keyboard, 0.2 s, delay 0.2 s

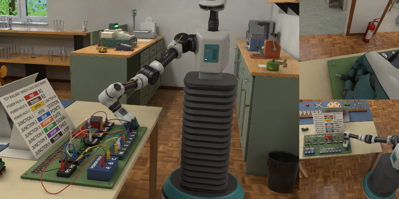R -69 648 1772, 31 91 29, 68 0 -73, 1, tips 18 35 106, 19 57 107, 6 44 69, -9 40 61, -21 40 55. Base. Camera 1416, 1 26 96, 100 -2 0

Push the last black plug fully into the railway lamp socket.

> a1 r6 x1 thumb 0 3 -1 index 0 -2 -1
